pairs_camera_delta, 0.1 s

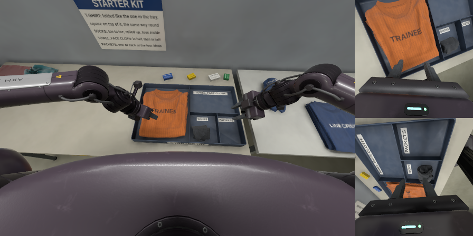R 280 -25 573, -35 28 90, -3 95 -30, 47. L -132 -15 567, 29 21 93, 88 33 -34, 57. Base. Head 0 63. Camera 716, 0 -45 -89

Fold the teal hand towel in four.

R: position x=-6 y=-5 z=-1 rotation rx=+0.9 ry=+0.9 rz=-0.4 | L: position x=-35 y=-8 z=+0 rotation rx=-2.1 ry=-3.0 rz=-8.0 grip=-3 | base forward=+0 left=+0 turn_left=+0.0 | head pan=+0.1 tilt=+0.0
